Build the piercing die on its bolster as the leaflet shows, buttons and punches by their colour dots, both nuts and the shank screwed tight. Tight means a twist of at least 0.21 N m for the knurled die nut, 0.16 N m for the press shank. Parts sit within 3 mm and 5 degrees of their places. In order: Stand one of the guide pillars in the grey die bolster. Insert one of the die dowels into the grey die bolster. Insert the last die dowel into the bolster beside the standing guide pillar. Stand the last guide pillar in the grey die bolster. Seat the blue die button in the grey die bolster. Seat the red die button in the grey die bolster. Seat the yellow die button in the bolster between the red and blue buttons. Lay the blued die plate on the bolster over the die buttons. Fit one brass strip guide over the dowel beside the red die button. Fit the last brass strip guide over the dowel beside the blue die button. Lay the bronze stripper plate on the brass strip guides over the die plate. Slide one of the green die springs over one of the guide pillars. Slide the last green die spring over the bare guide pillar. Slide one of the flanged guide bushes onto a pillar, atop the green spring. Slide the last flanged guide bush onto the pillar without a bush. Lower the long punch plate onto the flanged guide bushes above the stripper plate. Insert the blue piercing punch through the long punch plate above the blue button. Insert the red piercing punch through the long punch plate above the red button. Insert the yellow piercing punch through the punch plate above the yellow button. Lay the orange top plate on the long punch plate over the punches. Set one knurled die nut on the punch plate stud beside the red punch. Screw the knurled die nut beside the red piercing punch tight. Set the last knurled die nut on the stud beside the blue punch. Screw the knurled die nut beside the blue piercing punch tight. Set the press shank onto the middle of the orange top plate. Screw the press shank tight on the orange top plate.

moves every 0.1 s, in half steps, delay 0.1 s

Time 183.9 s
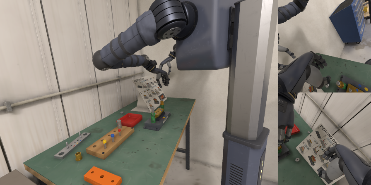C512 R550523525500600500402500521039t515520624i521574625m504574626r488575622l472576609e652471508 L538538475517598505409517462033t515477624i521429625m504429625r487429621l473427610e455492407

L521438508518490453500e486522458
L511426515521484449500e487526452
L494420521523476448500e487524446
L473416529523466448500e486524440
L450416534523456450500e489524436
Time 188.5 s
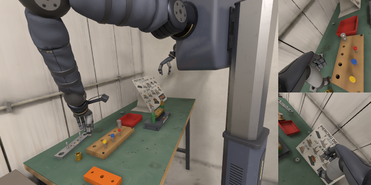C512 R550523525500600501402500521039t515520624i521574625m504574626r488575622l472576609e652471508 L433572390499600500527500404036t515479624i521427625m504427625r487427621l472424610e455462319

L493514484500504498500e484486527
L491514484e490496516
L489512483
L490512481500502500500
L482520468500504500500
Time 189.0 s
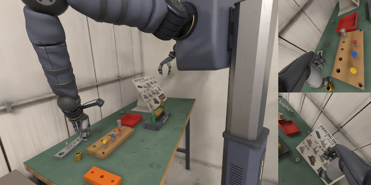C512 R550523525500600501402500521039t515520624i521574625m504574626r488575622l472576609e652472508 L430576385500600500525500403036t515479624i521427625m504427625r487427621l472424610e451459325

L471530453500504500500
L473532453500506500500
L479526463
L486514477500502500500
hold
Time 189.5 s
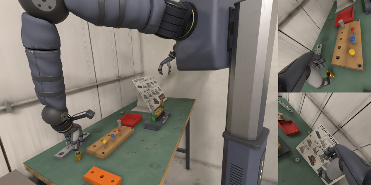C512 R550523525500600501402500521039t515520624i521574625m504574626r488575622l472576609e652472508 L424582375500600500521500402036t515479624i521427625m504427625r487427621l472424610e449462329

L500500500
hold
hold
hold
Le504502493
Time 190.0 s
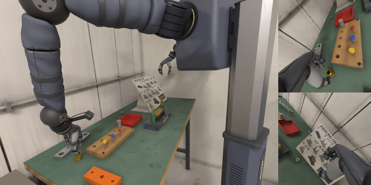C512 R550523525500600501402500521039t515520624i521574625m504574626r488575622l472576609e652472508 L424583375500600500521500402036t515479624i521427625m504427625r487427621l472424610e449463329

Le507508485
Le513510478
Le513512476
L500500500e512512480
Le508510481
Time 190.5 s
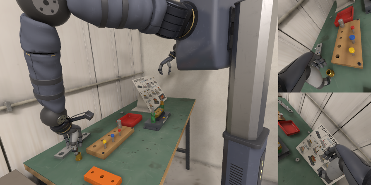C512 R550523525500600501402500521039t515520624i521574625m504574626r488575622l472576609e652471508 L424583374500600500521500402036t515479624i521427625m504427625r487427621l472424610e451465325

Le508510483
Le507510485
hold
Le504506491
hold
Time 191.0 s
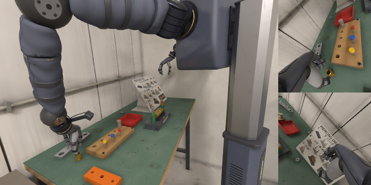C512 R550523525500600501402500521039t515520624i521574625m504574626r488575622l472576609e652471508 L424583374500600500521500402036t515479624i521427625m504427625r487427621l472424610e454467321

L500502500
L500514502e516532481
L498528502e528560471
L496534501e520554484
L499530504e511540496
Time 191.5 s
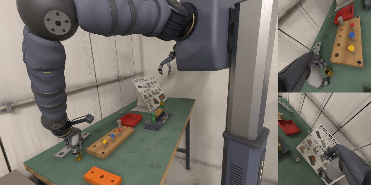C512 R550523525500600500402500521039t515520624i521574625m504574626r488575622l472576609e652472508 L423587375500600500521500402036t515479624i521427625m504427625r487427621l472424610e457474316

L499518504
hold
hold
hold
hold
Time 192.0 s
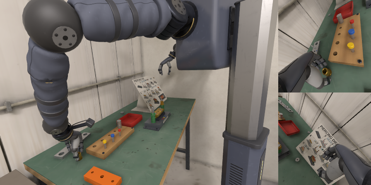C512 R550523525500600501402500521039t515520624i521574625m504574626r488575622l472576609e652471508 L423590375500600500521500402037t515479624i521427625m504427625r487427621l472424610e459480316

hold
Lt500495500i500504500m500505500r500505500l500504500
hold
Li500505500m500505500l500504500
Lt500497500i500504500m500505500r500505500l500504500
Lt500497500i500504500m500505500l500505500
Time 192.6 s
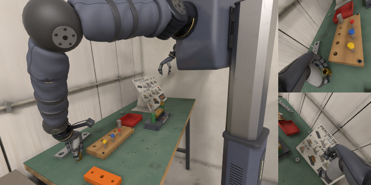C512 R550523525500600501402500521039t515520624i521574625m504574626r488575622l472576609e652471508 L423590375500600500521500402028t515474624i521431625m504432625r487432621l472428610e459479316

Lt500497500i500505500m500505500r500504500l500505500
Lt500497500i500505500m500505500r500505500l500506500
Lt500496500i500505500m500505500l500506500
Lt500499500i500505500m500505500r500505500l500506500
Li500501500m500501500r500505500l500506500
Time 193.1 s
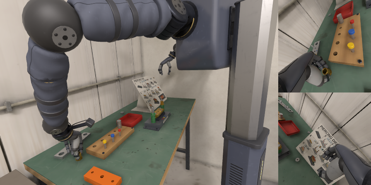C512 R550523525500600501402500521039t515520624i521574625m504574626r488575622l472576609e652471508 L423590375500600500521500402018t515471624i521438625m504439626r487439621l472436610e459479316

Lt500494499i500502499m500501499
Lt501488497i500503498
Lt501487496i500505498m500502498
Lt501488497i499507498m500505498r500502500
Lt500492498i499507498l500501500
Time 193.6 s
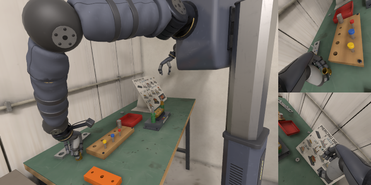C512 R550523525500600501402500521039t515520624i521574625m504574626r488575622l472576609e652471508 L423590375500600500521500402015t515469624i522438625m504439625r487444621l472442610e459479316

Lt500494499i499506499m501505499
Lm501504499
Lt500492498i500505499
Lm500503499e510510490
Le518518483
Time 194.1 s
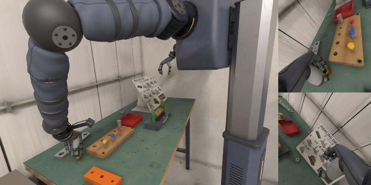C512 R550523525500600501402500521039t515520624i521574625m504574626r488575622l472576609e652471508 L423590375500600500521500402016t515470624i521439626m504440626r487445621l472443610e459479316

Le517522485
Le519524486
Le524528483
Le528532481
Le532536482
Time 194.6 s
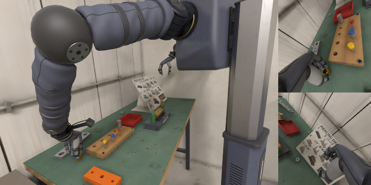C512 R550523525500600500402500521039t515520624i521574625m504574626r488575622l472576609e652471508 L423590375500600500521500402016t515470624i521439626m504440626r487445621l472443610e464485312

Le534540485
Le542550486
Le547558489
Le550564496
L500500502e553570503
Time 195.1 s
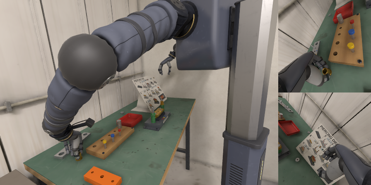C512 R550523525500600501402500521039t515520624i521574625m504574626r488575622l472576609e652471508 L423590375500600500521500402016t515470624i521439626m504440626r487445621l472443610e475498308

Le555574511
Le553574521
Le553574531
L500500500e551574541
Lt500490497m500504498e546572553
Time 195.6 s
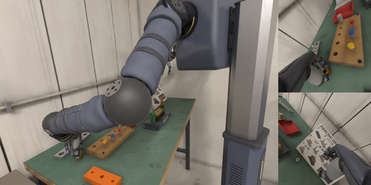C512 R550523525500600501402500521039t515520624i521574625m504574626r488575622l472576609e652471508 L423590375500600500521500402016t515470624i521439626m504440626r487445621l472443610e489518312

L500492500t500489497i499506498e535556548
L500476500498504500500e514522521
L504454503498508500500m501505498
L509434508500514500500t500491497m501504498
L521422515500520500500t500493498i500505498
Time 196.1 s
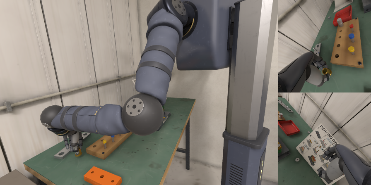C512 R550523525500600501402500521039t515520624i521574625m504574626r488575622l472576609e652471508 L424585375500600499519499402015t515470624i521439626m503440626r487445621l472443610e496528320

L539418527500524500500t500492498
L557424539500524500500t501490498m500504499
L571440550500524498500t501489498i500505499
L580456556500526498500t501488497i500506499
L584470558500526498500
